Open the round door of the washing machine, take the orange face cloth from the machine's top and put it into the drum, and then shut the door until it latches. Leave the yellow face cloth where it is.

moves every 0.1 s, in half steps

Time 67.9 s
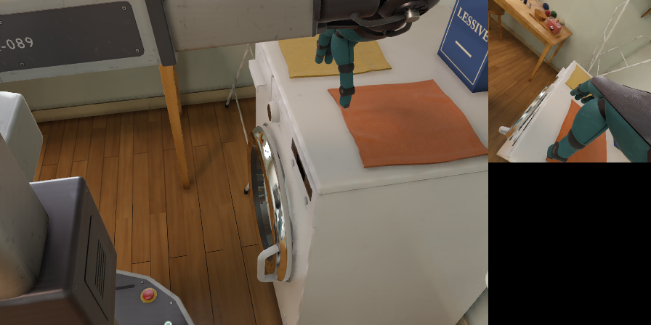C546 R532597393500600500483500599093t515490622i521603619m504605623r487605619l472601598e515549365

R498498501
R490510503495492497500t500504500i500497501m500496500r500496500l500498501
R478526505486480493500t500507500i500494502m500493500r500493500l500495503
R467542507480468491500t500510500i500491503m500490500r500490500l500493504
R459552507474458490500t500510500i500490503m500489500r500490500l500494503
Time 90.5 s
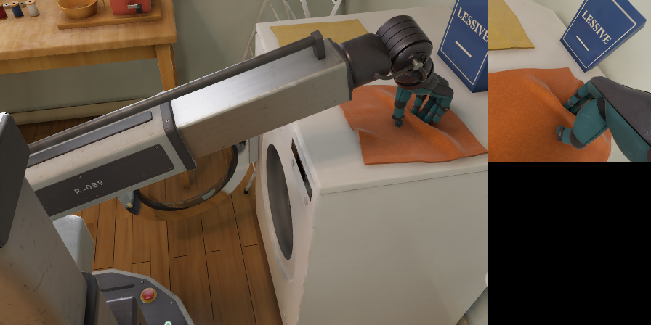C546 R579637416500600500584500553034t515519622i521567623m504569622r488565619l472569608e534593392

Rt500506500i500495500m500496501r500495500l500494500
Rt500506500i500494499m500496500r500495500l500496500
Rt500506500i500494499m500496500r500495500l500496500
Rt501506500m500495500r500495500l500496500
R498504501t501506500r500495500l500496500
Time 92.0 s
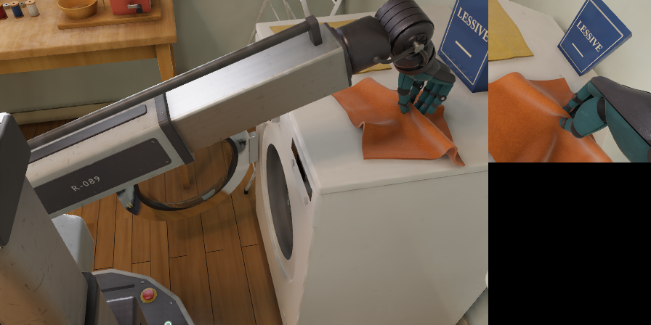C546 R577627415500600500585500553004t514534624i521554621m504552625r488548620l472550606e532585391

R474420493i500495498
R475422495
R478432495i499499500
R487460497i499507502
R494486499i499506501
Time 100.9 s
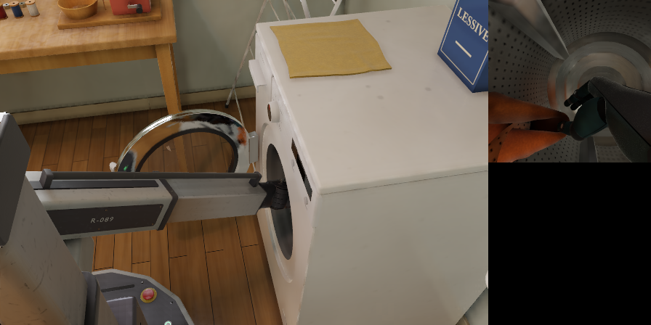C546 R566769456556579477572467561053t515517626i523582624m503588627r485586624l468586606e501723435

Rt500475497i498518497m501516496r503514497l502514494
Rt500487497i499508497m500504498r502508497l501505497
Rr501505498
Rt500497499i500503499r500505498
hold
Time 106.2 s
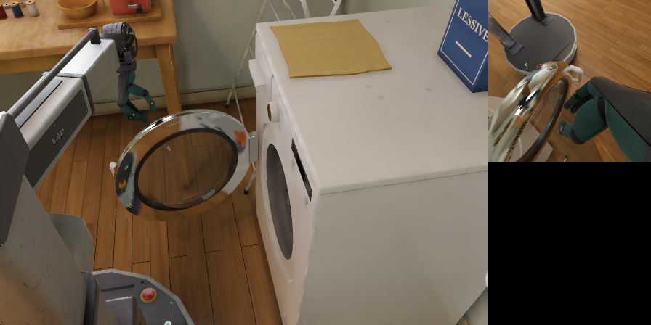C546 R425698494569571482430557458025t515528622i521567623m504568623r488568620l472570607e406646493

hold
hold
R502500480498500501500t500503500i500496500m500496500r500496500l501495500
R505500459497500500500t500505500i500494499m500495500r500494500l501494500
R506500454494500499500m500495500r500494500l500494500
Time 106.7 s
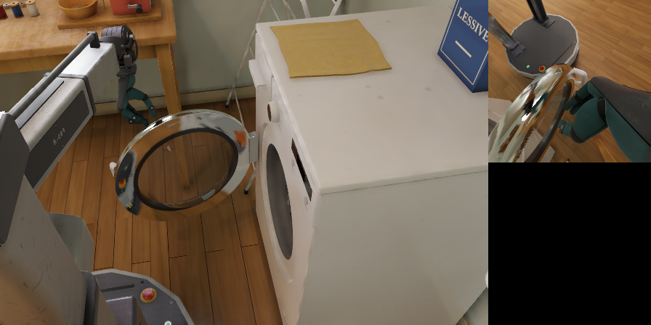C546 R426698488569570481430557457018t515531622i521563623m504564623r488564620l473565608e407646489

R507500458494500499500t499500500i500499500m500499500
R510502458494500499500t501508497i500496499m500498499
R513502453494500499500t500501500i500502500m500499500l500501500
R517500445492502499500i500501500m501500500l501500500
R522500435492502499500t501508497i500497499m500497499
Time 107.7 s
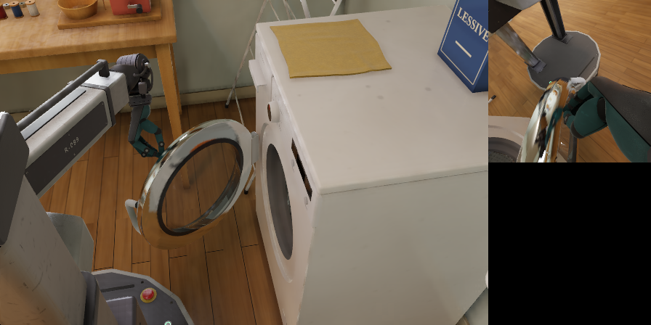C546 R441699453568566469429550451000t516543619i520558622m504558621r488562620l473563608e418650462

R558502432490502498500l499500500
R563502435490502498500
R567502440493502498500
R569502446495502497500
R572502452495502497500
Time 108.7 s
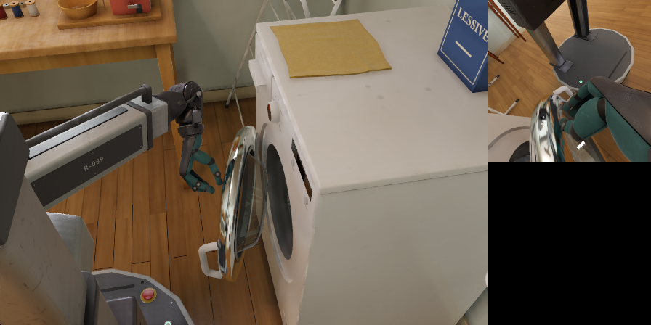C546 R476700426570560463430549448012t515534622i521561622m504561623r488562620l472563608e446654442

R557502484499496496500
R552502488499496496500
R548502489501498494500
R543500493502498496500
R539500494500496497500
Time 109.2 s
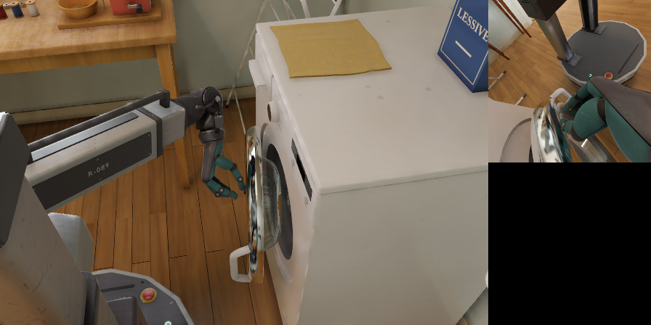C546 R492700422573558465433551446012t515534622i521561622m504561623r488562620l472563608e457654438

R534500498
R532500497500498497500
R527500498503498497500
R524502498
R523502499500498497500
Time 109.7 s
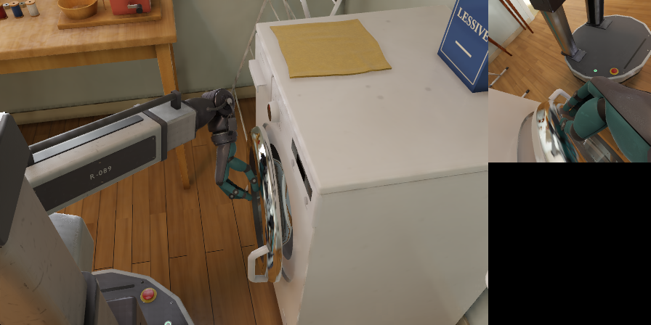C546 R500701421575557467435553446012t515534622i521561622m504561623r488562620l472563608e463655437

R521500501500498497500
R518500500502498499500
R517500499
R517500499
R517500502
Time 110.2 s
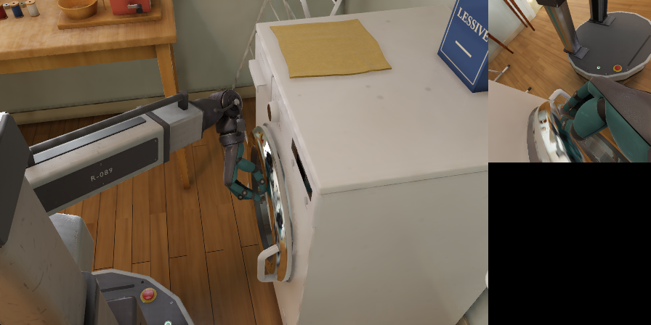C546 R505701421576557468436554445008t515538620i521561622m504561623r488562620l472563608e467655437

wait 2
Rt500491503
Rt500490503
R500500500t500486504i500503501m500503500r500503500l500503500
R480496498t500480504i500506501m500507500r500506500l500506500
R455492498t501475503i500509500m500510500r500508500l501509500
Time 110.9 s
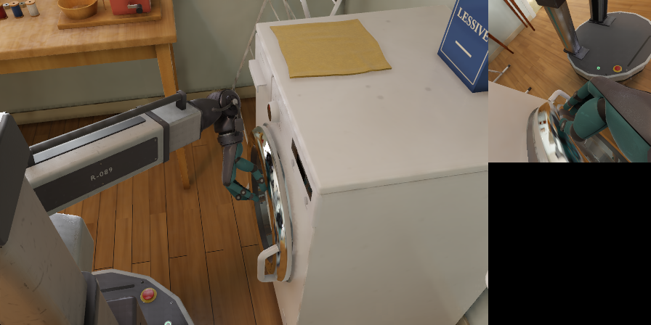C546 R503700420576557468436554445023t515528623i521566623m504565623r488566620l472568608e466655437

R436482498497504503500t501475500i500510500m500511500r500509500l500510500
R426472498494506502500t500489499i500512500m500511500r500510500l500510499
R426466498493508504500i500511499m500511500r500511500l500511498
R430464500491508505500t499498499i500511499m500511500r500512500l500510498
R442466501494508505500t500495500i500510500m500511500r500512500l500509498
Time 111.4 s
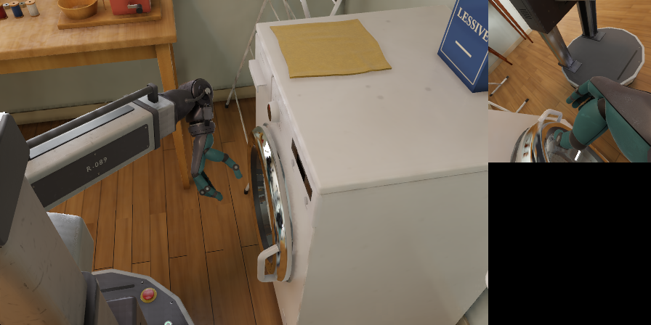C546 R484692420572557461432550446057t515511622i521583623m504583623r487583620l472584606e452649437

R456472500495506504500t500493500i500508500m500509500r500510500l500508497
R474484500496504501500i500505500
R491494502
hold
hold
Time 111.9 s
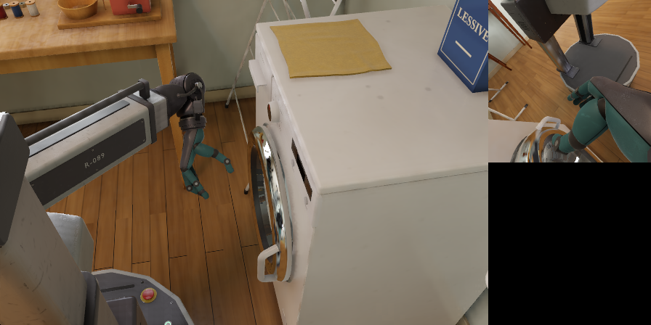C546 R479689419571557458430548447070t515505622i521589623m504590623r487590620l472591604e448646438

hold
hold
hold
hold
hold
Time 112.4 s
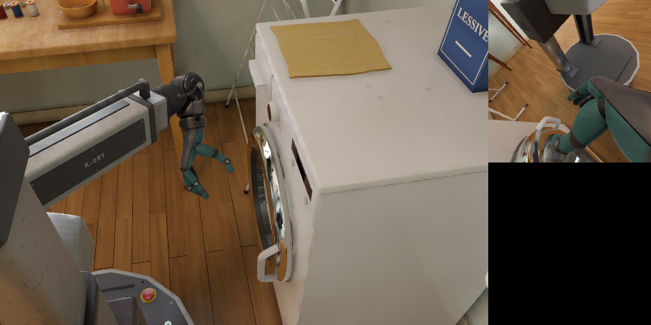C546 R479689419571557458430548447070t515505622i521589623m504590623r487590620l472591604e448646438

hold
hold
hold
hold
hold
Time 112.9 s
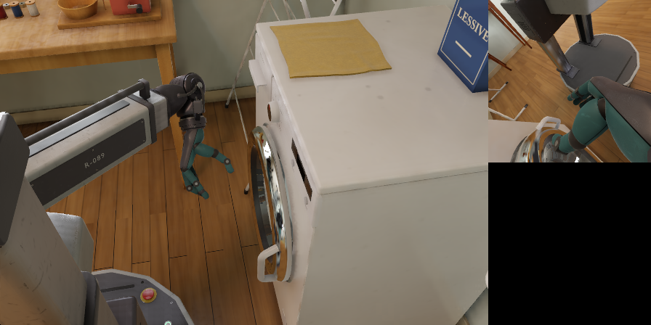C546 R479689419571557458430548447070t515505622i521589623m504590623r487590620l472591604e448646438

done
